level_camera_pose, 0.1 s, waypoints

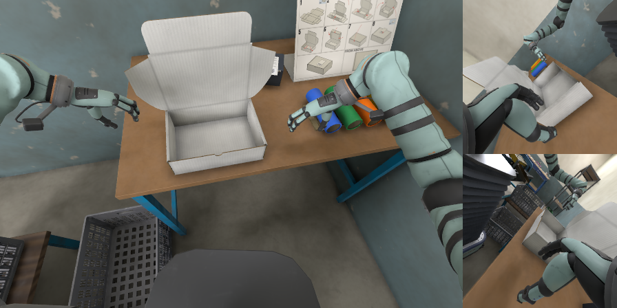R 212 435 356, -5 100 1, -100 -5 -1, 71, tips 13 -2 104, 18 80 105, 3 81 106. L -274 378 333, 18 98 7, -93 19 -32, 44, tips 13 -11 104, 18 -68 105, 3 -68 105. Base. Head 2 50. Camera 1336, 0 85 53, 100 0 0
R553609339495600501400495499071t500500500i500500500m500500500 L432595333518598507407519468044t500500500i500500500m500500500 B500500500 E500500

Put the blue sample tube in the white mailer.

R565609337493600501400493504071t500501500 L430594333518598507407520468044
